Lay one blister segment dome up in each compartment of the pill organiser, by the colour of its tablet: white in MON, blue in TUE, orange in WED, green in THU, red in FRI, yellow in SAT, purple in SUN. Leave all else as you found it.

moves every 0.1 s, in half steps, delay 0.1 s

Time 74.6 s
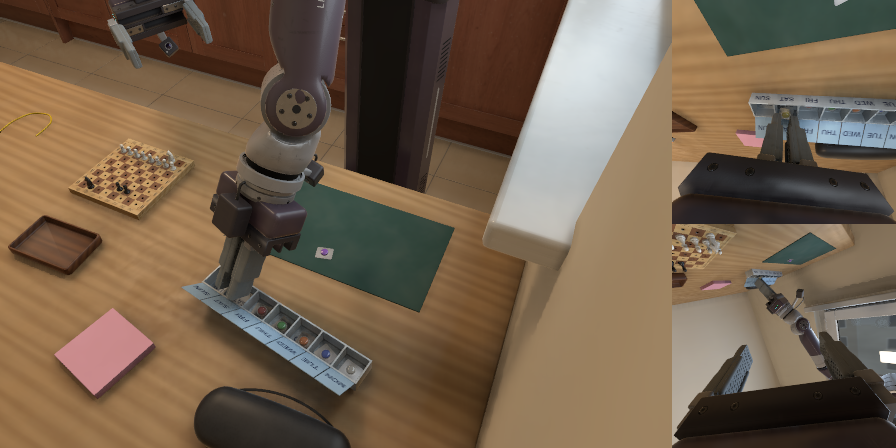C547 R443581412550507414586491550094e411509460 L470616332465587466570500429011e507505383

hold
hold
hold
hold
hold
L516486512500494500500
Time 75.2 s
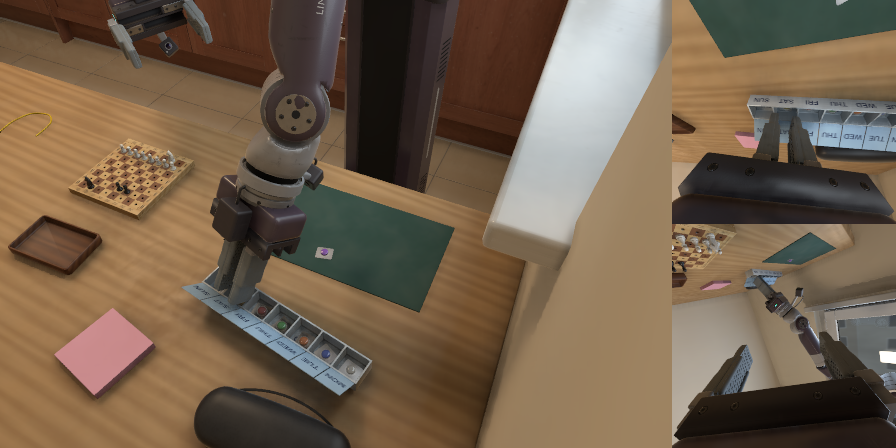C547 R443581412550507414586491550094e411509460 L470616332465587465570500429017e507506383

L534474526502490499515
L559474544503486497500
L580482557503482497500
L585494564503480497500
L583506561505482497500
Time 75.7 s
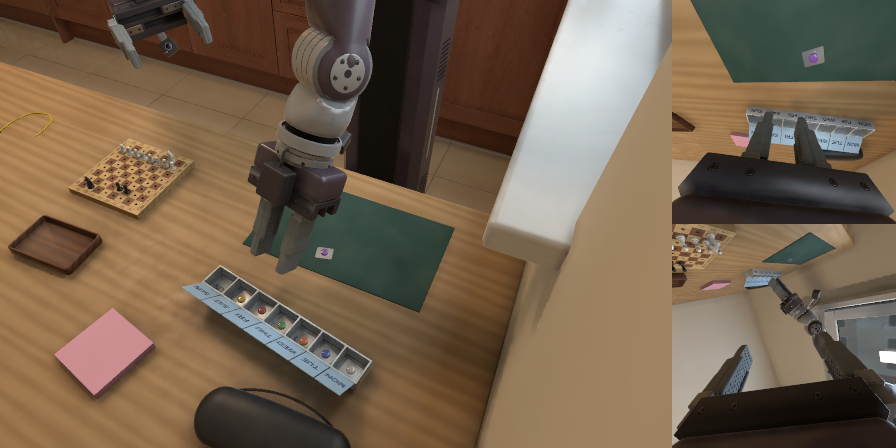C547 R443581412550507414586491550094e410509460 L486611344471588463579500439032e516498393

L564516547505486497500
L541518530503490497500
L521512517501494498500
L508502506
hold
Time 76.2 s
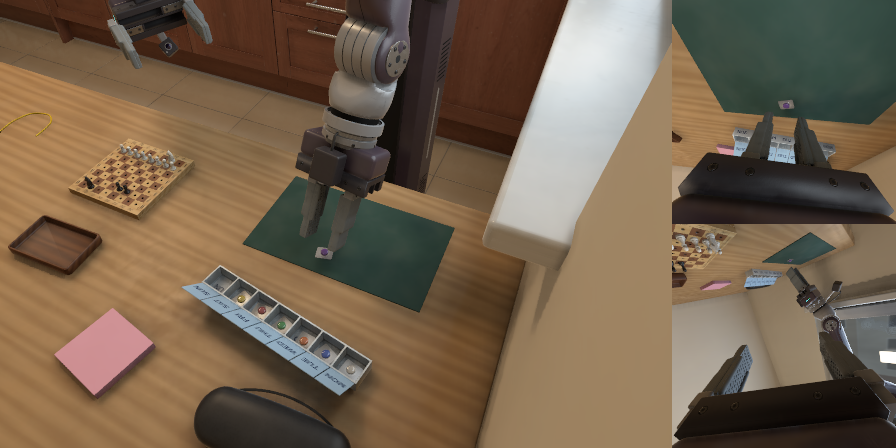C547 R443581412550507414586491550094e411509460 L496614351476590463584500446032e520498396

hold
L498512499
L495524495
L497522495
L499514496
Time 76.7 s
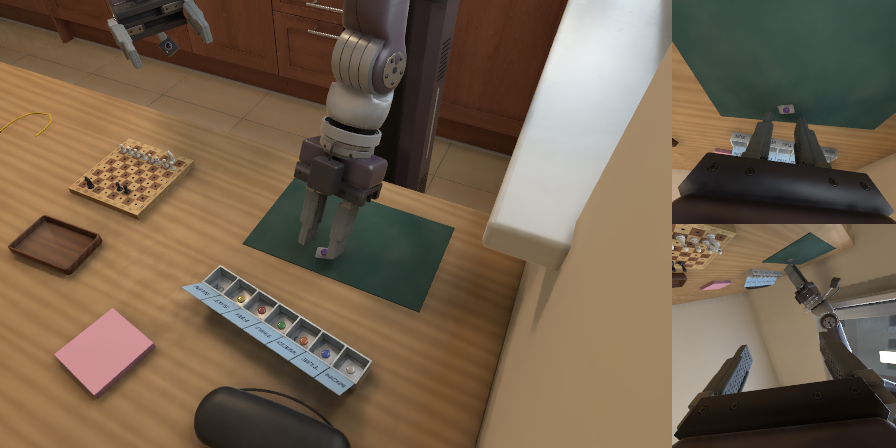C547 R443581412550507414586491550094e411509460 L495618350476590463584500446032e519502395

L500510500
hold
L501500502
L501500502
hold
hold
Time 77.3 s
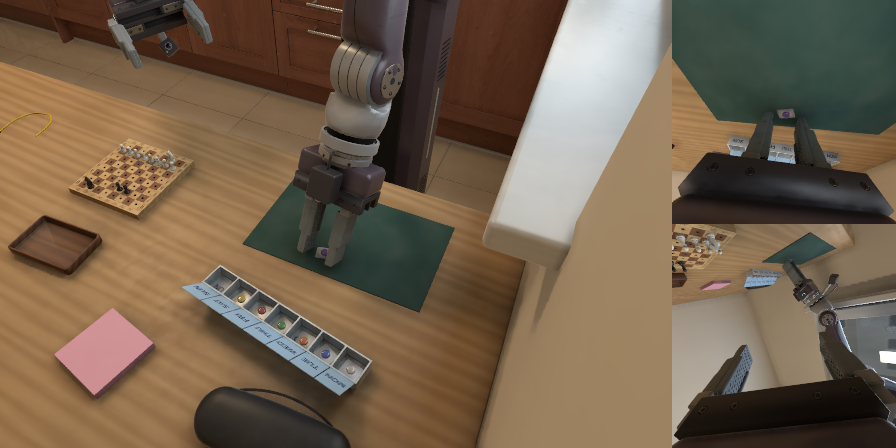C547 R443581412550507414586491550094e411509460 L495620350476590463584500446032e519504395

L502498501500500500477
hold
L501498502
hold
L500494500
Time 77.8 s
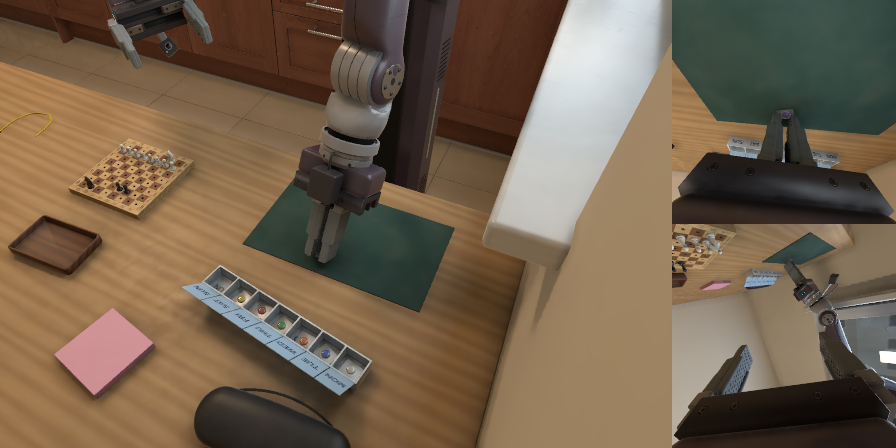C547 R443581412550507414586491550094e411509460 L495620350476590463584500446011e519504394

L496480499500504500500
L485466500498510501500
L461460494497516503500
L438460484497520503500
L419474476499522502500
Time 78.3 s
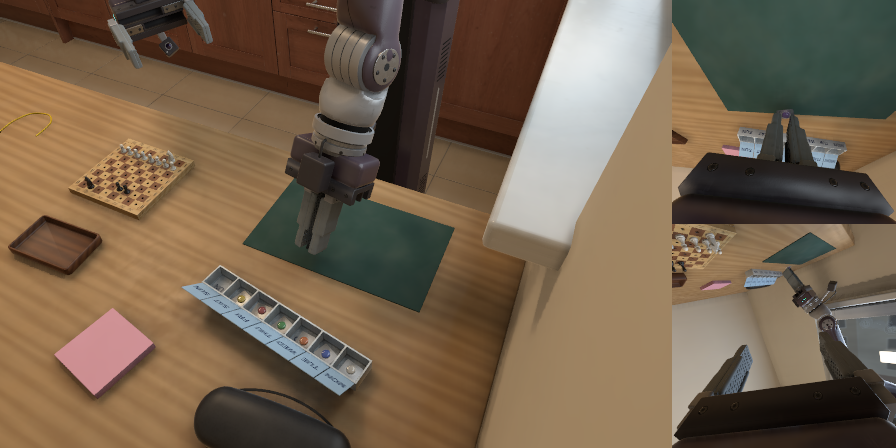C547 R443581412550507414586491550094e411509460 L489613348472589464579500439011e516498394

L409488470499524502500
L415498469497524505500
L428504470497520505500
L448506475497516503500
L468506482499512502500
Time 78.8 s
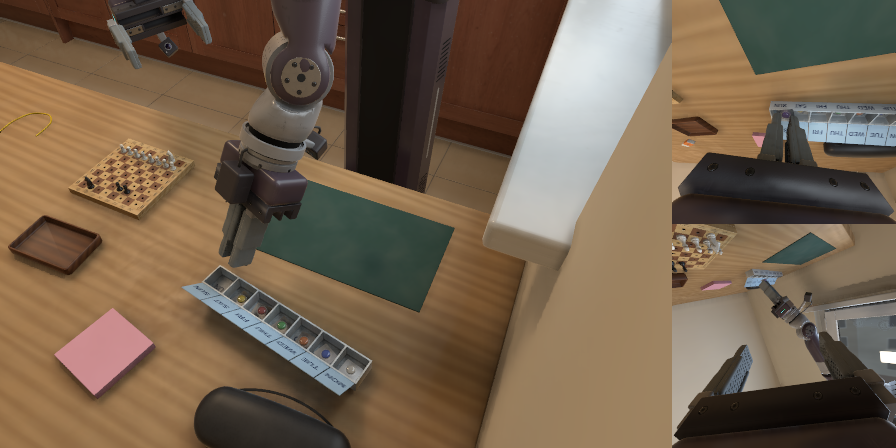C547 R442581412550507414586491550094e411509460 L466612339463587469564500423011e505501386

L485502492
L497500497
hold
hold
L499506498498500501500
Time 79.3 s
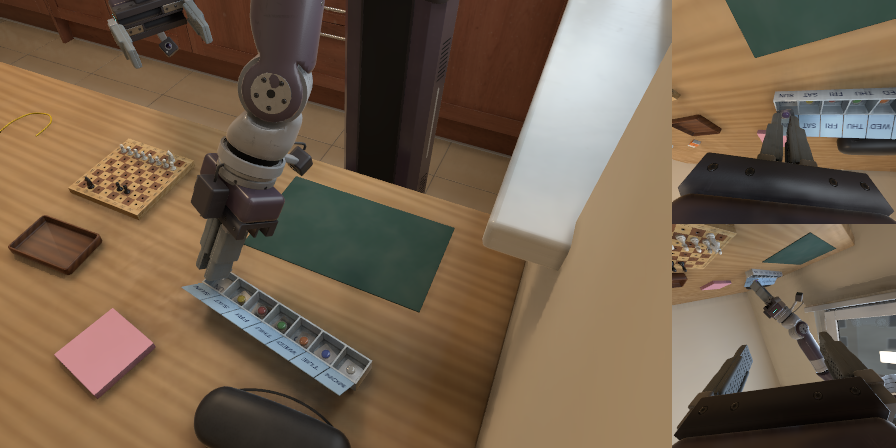C547 R443581412550507414586491550094e411509460 L464613338461587470562500421011e504502385

L497516497
L498516499
L500508500500500500507
hold
L502498501
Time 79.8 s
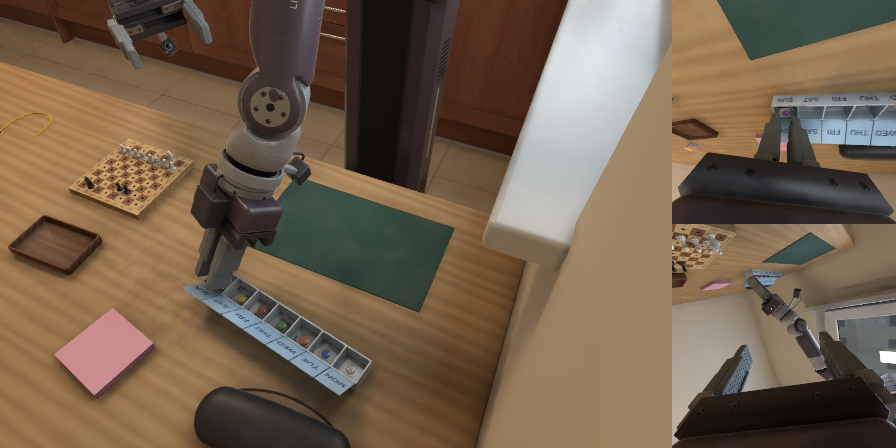C547 R442581412550507414586491550094e411509460 L463616337461587470562500421018e504505384

hold
hold
L503480505
L507460511500500500540
L514442523500500500540
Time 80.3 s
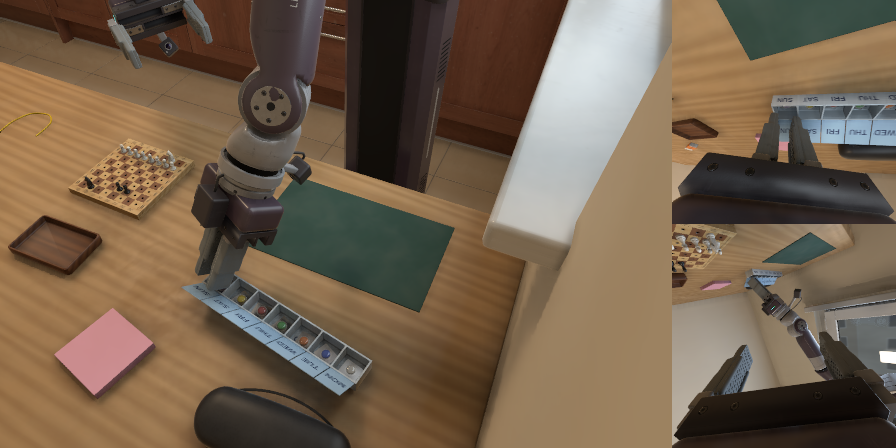C547 R442581412550507414586491550094e411509460 L463613337461587469562500421020e504501385

L524432537500500500540
L534428551500500500536
L543432559
L543442561
L540454558
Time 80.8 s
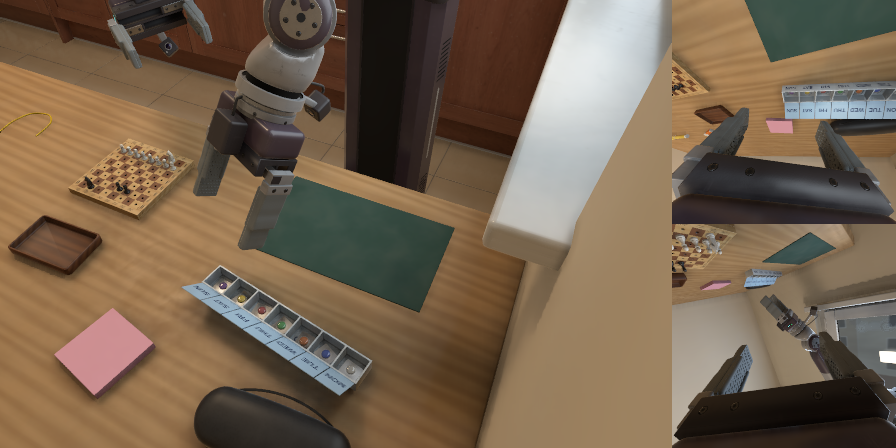C547 R443581412550507414586491550094e411509460 L472595349461587469562499422094e512482396

L531466546
L521478534
L511490520
hold
hold
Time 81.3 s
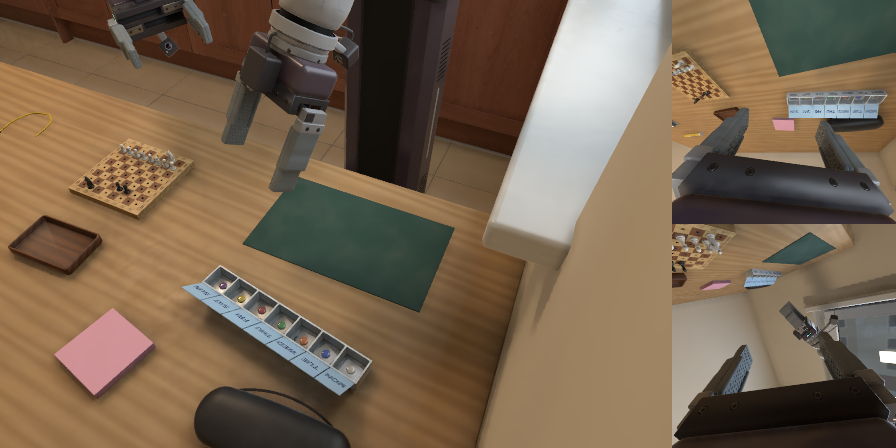C547 R443581412550507414586491550094e411509460 L478588357461587469562500421094e515475401

hold
hold
hold
hold
hold
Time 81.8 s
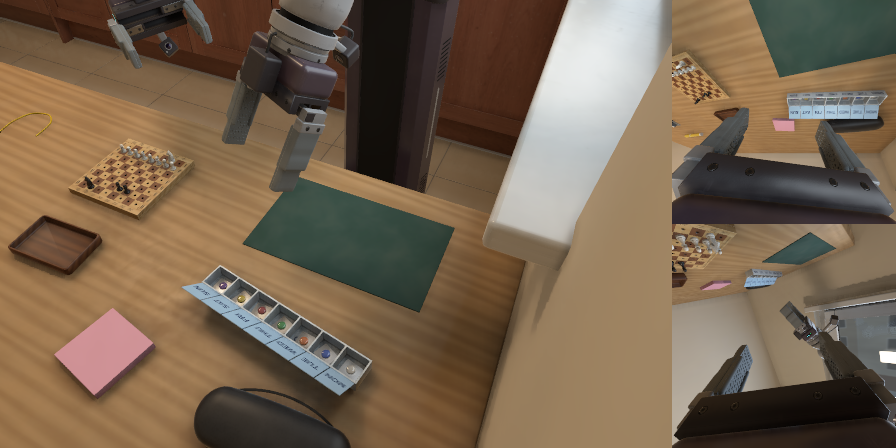C547 R443581412550507414586491550094e411509460 L478588357461587469562500421094e515475401

hold
hold
hold
hold
hold
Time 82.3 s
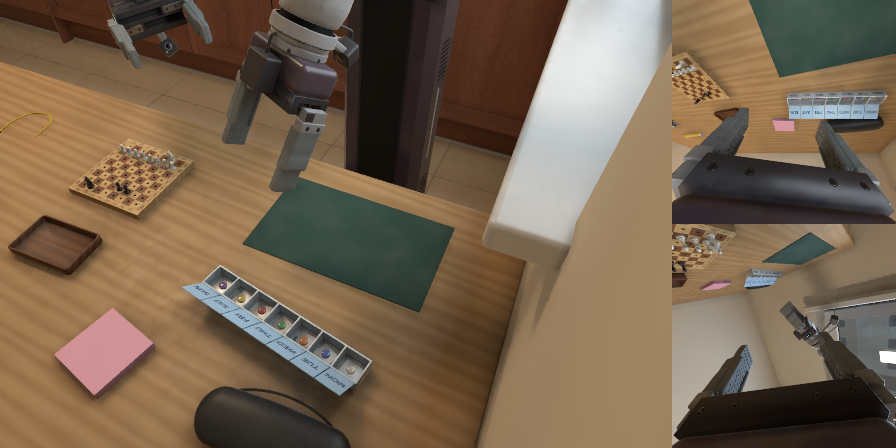C547 R443581412550507414586491550094e411509460 L478588357461587469562500421094e515475401

done
